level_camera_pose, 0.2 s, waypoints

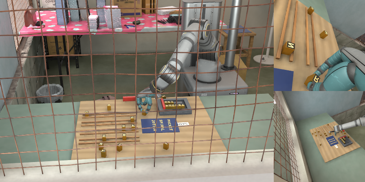R 24 706 1209, 0 100 0, -85 0 52, 4, tips 13 26 104, 13 50 105, 5 36 59. Base. Camera 743, 0 45 89, 100 1 0
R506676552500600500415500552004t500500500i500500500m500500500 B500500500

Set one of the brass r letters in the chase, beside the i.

R507669553500600499417501556000t501512496i502488496m500500497
